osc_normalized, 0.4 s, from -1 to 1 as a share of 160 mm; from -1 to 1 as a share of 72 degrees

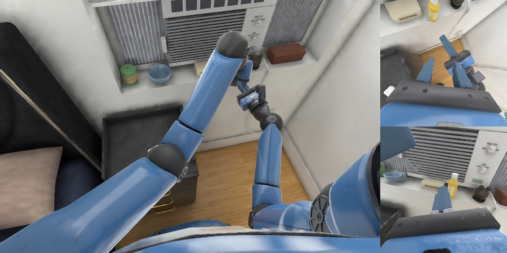R 635 -329 816, 98 19 1, 18 -93 31, 0. L 562 -280 895, 33 -34 -88, -54 -83 11, 47. Camera 98 -15 1403, 53 -12 -84, -22 -98 0

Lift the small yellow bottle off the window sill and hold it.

[0.182, -0.124, -0.059, 0.119, 0.106, -0.081, 0.15, -0.001, -0.003, -0.002, 0.000, 0.000, 0.000, 0.01]
